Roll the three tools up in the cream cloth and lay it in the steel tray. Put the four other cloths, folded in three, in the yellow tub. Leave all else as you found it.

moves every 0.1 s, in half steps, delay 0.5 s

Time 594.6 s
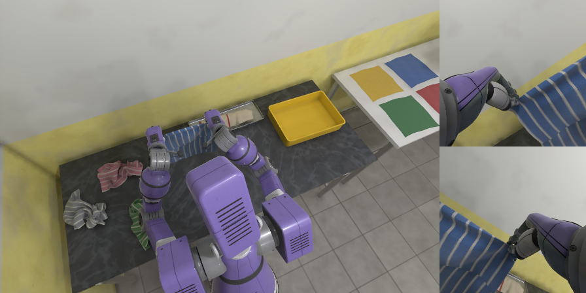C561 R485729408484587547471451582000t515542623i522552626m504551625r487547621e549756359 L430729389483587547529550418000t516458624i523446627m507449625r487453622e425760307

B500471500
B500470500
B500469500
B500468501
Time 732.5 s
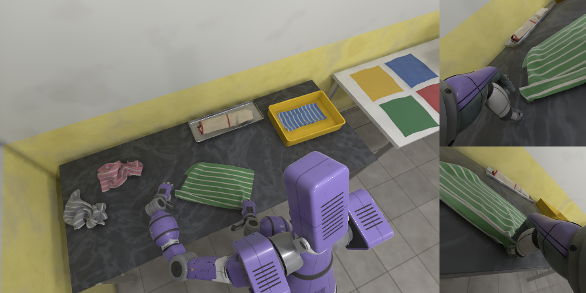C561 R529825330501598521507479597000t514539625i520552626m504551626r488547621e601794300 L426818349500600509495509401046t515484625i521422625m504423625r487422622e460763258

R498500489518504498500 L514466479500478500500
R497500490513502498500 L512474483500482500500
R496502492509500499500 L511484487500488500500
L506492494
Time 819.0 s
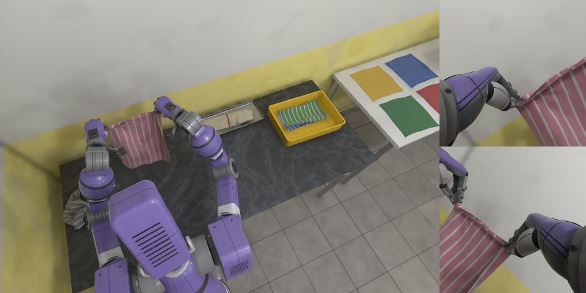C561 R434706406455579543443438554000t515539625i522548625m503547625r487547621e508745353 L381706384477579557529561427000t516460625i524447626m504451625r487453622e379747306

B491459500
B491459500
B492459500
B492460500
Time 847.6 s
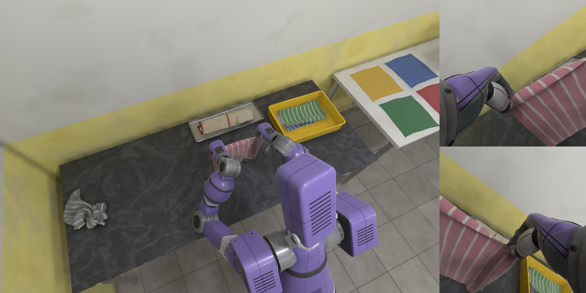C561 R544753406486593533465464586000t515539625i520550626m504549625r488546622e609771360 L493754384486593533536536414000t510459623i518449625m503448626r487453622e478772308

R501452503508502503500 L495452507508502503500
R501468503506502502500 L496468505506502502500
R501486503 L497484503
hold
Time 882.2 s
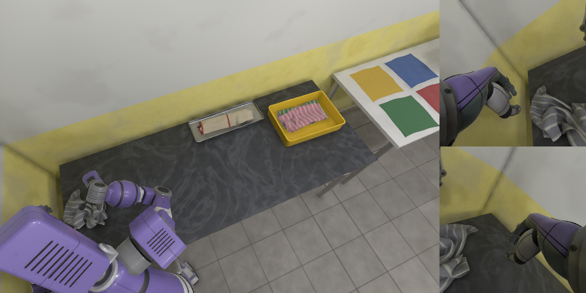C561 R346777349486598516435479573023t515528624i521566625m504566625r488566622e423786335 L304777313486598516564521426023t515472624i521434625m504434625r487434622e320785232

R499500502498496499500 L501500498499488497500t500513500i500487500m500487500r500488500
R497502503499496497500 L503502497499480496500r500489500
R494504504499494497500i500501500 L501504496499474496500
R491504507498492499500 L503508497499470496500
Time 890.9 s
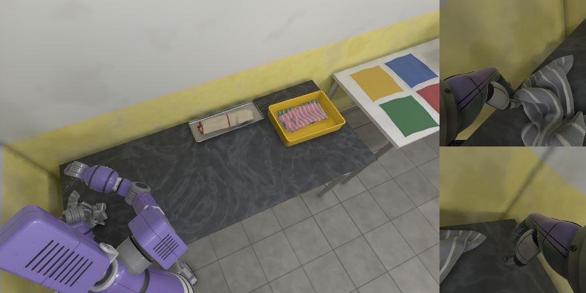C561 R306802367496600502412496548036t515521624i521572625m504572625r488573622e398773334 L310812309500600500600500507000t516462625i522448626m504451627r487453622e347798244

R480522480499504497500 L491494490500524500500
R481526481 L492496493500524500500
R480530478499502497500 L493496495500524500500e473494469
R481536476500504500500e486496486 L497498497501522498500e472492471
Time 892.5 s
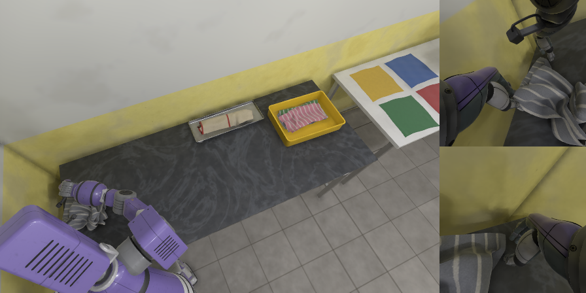C561 R294822354500600500417500556036t515521624i521572625m504572625r488573622e388770325 L305808304500600500592500460000t516462625i522448626m504451626r487453622e337797229

R493500495500488500500t500501500i500499500m500499500e501492509
R491500495499486502500t500505499i500498500m500499500e500488513
R491500495499484502500t500499500i500500501e497486508
R491500490500482500500e497488503
R491502490500482500500i500501500e494488504
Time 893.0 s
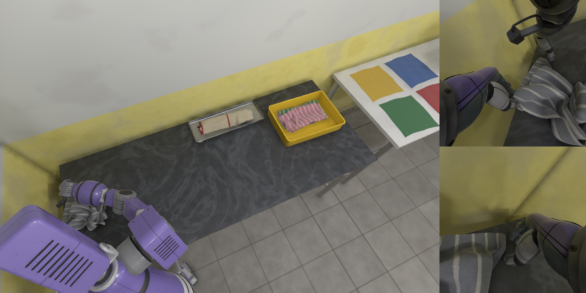C561 R293822353500600500416500555034t515522624i521572625m504572625r488572622e387769325 L305808304500600500592500460000t516462625i522448626m504451626r487453622e337797229

R491504490500482500500e495488502
R492502493500482500500e493488502 L500498500
R493504491500482500500t500499500e494490500
R494506492499484502500e494490498
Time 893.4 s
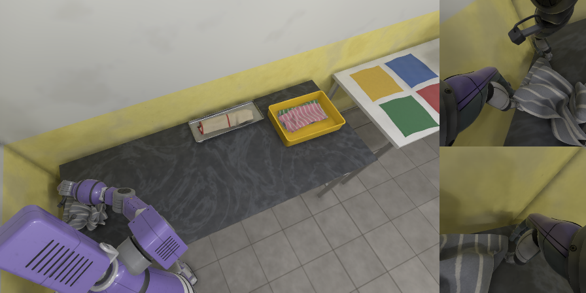C561 R291822352500600500411500545030t515525624i521571626m504570625r488571622e386767327 L305808304500600500592500460000t516462625i522448626m504451626r487453622e337797229

R496508492500486500500e492490497
R496508494500490500500e492490497
R497510497500492500500
R498504499
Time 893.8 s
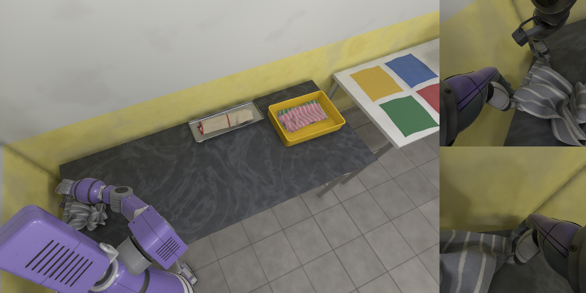C561 R289823350500600500405500533032t515523624i521571625m504570625r488571622e385764327 L305808304500600500592500460000t516462625i522448626m504451626r487453622e337797229

hold
hold
hold
R500504500
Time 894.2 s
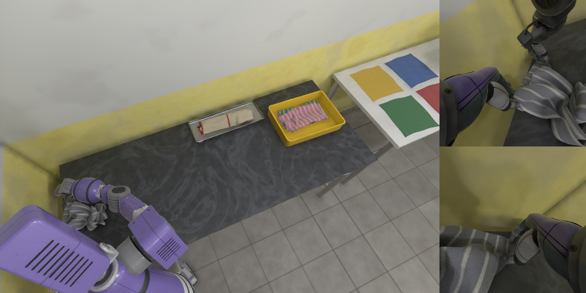C561 R288824349500600500403500524033t515523624i521571625m504570625r488571622e383762327 L305808304500600500592500460000t516462625i522448626m504451626r487453622e337797229

R500508500
R500512500
R500514500
R502514501
Rm500501500
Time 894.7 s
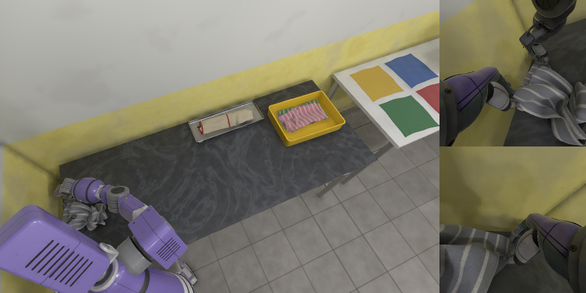C561 R288825349499600500403499523033t515523624i521571625m504570625r488571622e383763326 L305808304500600500592500460000t516462625i522448626m504451626r487453622e337797229

R502510501
hold
Rr500499500
Rt501505500i500497500m500499500r500495500
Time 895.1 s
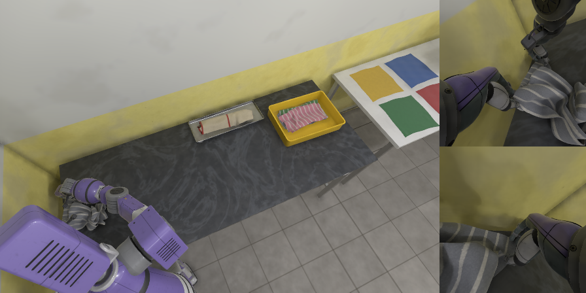C561 R288826348499600500403499522033t514522624i521571625m504570625r488571622e382762325 L305808304500600500592500460000t516462625i522448626m504451626r487453622e337797229

Rt501510499i500495499m500498500
Ri500495499
Rt501506499m500498500r500497500
R502508501t501501500m500498500r500497500
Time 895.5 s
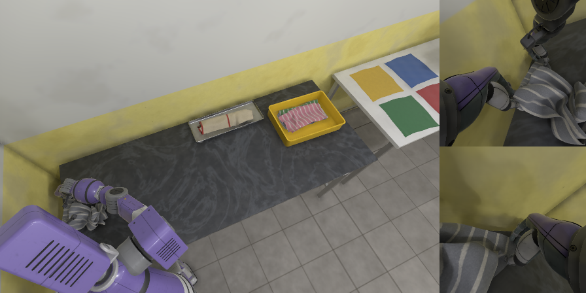C561 R288826348499600500403499523034t514522624i521571625m504571625r488571622e382762325 L305808304500600500592500460000t516462625i522448626m504451626r487453622e337797229

Rt500499500
Rt500498501i500500501
Rt500497501i500501501r500499500
hold
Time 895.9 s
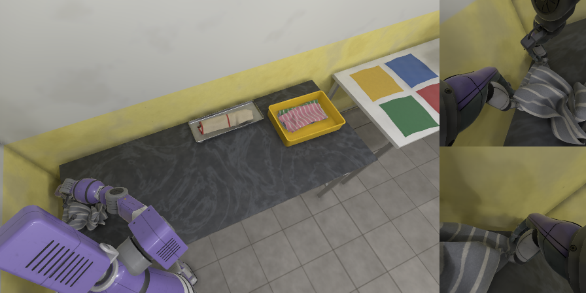C561 R288826348499600500403499523022t515530623i521566624m504569625r488566622e382762325 L305808304500600500592500460000t516462625i522448626m504451626r487453622e337797229

R504508501t501505499i500497499m500497500r500498500
Rt502513496i500492498m500495499
Rt502521493i500487496m500493498
Rt502518494i500489497m500494499r500499500
R502506501i500493498m500496499r500498500
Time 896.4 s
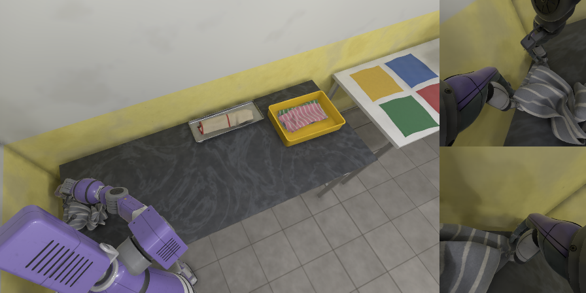C561 R288826348499600500403499523022t515530623i521566625m504567625r488563622e382762325 L305808304500600500592500460000t516462625i522448626m504451626r487453622e337797229

Rt501510496i499492498m500497499r500497500
R502508501t501511495i499491497m500496499r500497500
Ri499490497r500497500
Rt501512495i500490497
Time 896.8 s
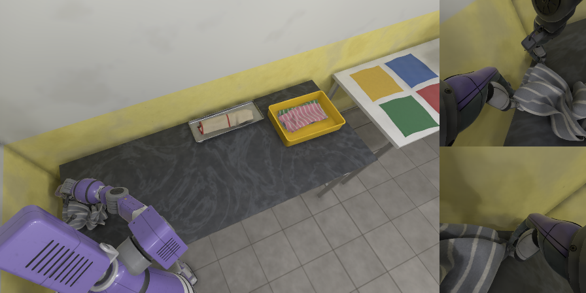C561 R288826348499600500403499523001t517543620i521558623m504560623r488561622e382763325 L305808304500600500592500460000t516462625i522448626m504451626r487453622e337797229

Ri500489497m501497500r500498500
Rt501513495
Ri499489496m500496499r500498500
R504508501t501515494i499489496
Ri500488496
R502508501i500488496
Rt501515494m501496499r500499500
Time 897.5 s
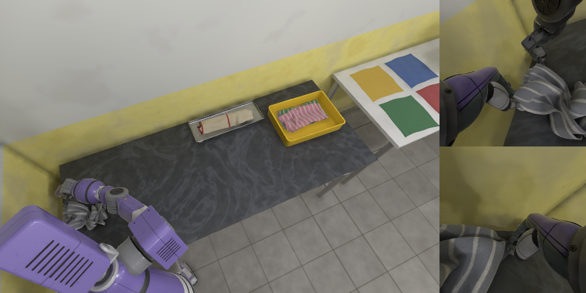C561 R288826348499600500403499522000t516543621i520557624m504556623r488555622e382762325 L305808304500600500592500460000t516462625i522448626m504451626r487453622e337797229

R503508499i499487496
Rt501516493i499487495m500495498r500499500
Rt501517493r500498500
Ri499486495m500495498
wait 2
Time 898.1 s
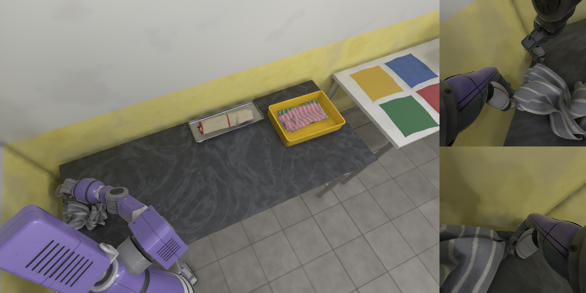C561 R288826349499600500403499523000t517543621i521557625m504556624r488554622e382762325 L305808304500600500592500460000t516462625i522448626m504451626r487453622e337797229

Rt501518492r500499500
Rm500494497
R505500504t501517493m500495498 L499494502502502501500
R510484508500504500500t501516493e522502527 L499482504
R517462512501506503500e537500545 L500466506501504503500
R522442516501508504500m501495498r500499500e543496552 L501454509502506505500
R525430520501508504500t501516494 L500446511502506507500
R526428522501510504500 L499442515502506505500
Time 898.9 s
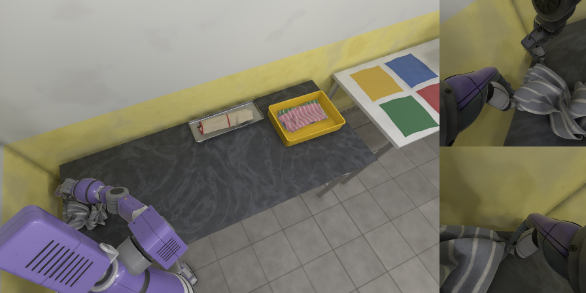C561 R288826348499600500403499522000t516543622i521557625m504555624r488551622e383763326 L305808304500600500592500460000t516462625i522448626m504451626r487453622e337797229

R527420525502510507500 L498438516504506506500
R529422525502510507500i499486495 L498438518504506508500
R529422525502510507500 L496440518504506508500
R531424526504512508500r500499500 L495440520506508508500
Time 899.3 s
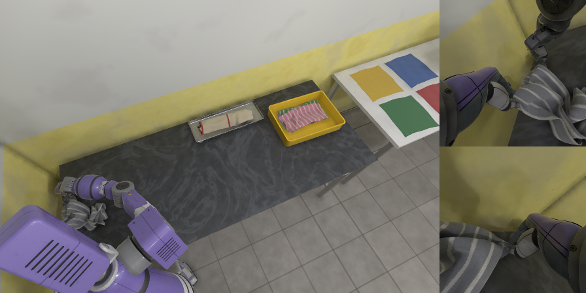C561 R292817351497600501404497527000t516543622i521557625m504554624r488551622e391762336 L305800306497600502590504457000t516462625i522448626m504451626r487453622e334795233

R533426527506512508500i499485494m500494497 L494440523506508508500e466468524
R533428527506512508500 L493442525505508510500e457460519
R532426529505512510500 L491444524505508510500e465462519
R534424529505512510500 L491442526507508509500e478468526
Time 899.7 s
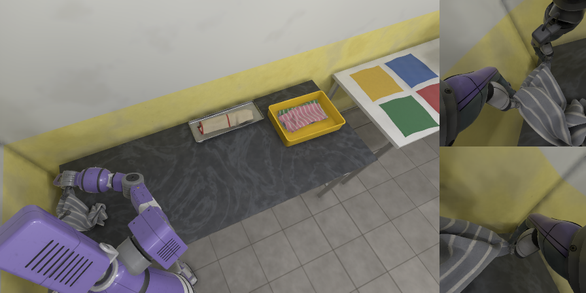C561 R298800356492600503406491534000t516544623i521557626m504555625r488550622e400760344 L304787309492600505588509453000t516462625i522448626m504451626r487453622e330790240

R537428528504512508500 L492444529507506509500e484470528
R537426528506512508500 L491442531507508509500
R534424529505512510500 L491440531507508509500e477460524
R534426529505512510500 L489440530507508511500e469452516
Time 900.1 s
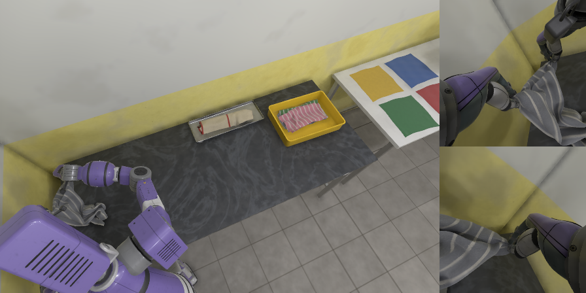C561 R305784362485599508411483542000t516543623i522556626m504554625r488549622e408757350 L303774314485599509584517449000t516462625i522448626m504451626r487453622e323783245

R533428527505512510500 L488440528507508511500e472454518
R531424526505512510500 L490436528507508509500e483458524
R529424525507510509500 L492434529507508509500e489460526
R528422523509508510500 L492432529510506512500e480452514
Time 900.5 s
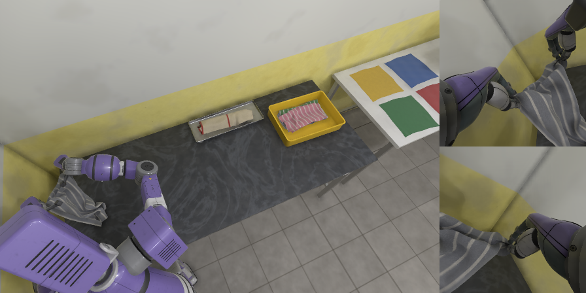C561 R312768368479597514416475549000t516543623i522556626m504554625r488549622e414752355 L301761321480597515580525445000t516462625i522448626m504451626r487453622e319775251

R531424522510508512500 L491432526510506512500e476450508
R529422521510508512500 L489432526510506512500e483454511
R527422520510508512500 L490428528512506513500e490458516
R526420522510508512500 L492426529512508513500
